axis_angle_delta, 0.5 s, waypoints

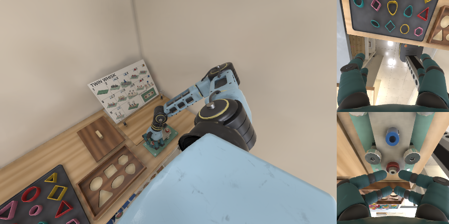R 330 -241 50, 7 39 -92, -99 15 -1, 19, tips 19 -18 109, 19 17 109, -19 10 109, -19 -9 109. L 328 363 289, 0 0 -100, 0 -100 0, 112, tips 19 66 131, 19 -66 131, -19 -66 131, -19 66 131. Base. Head -56 51. Camera 95 -63 687, 35 -53 -77, -83 -56 0

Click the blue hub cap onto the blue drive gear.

right position: 0.0 0.0 1.2; gripper: 2.8; thumb: 0.0 -0.5 0.0; index: 0.0 0.5 0.0; middle: 0.0 1.3 0.0; ring: 0.0 -1.4 0.0
left rotation: 0.08 -0.99 -0.07 0.1
base: 0.0 0.0 0.0
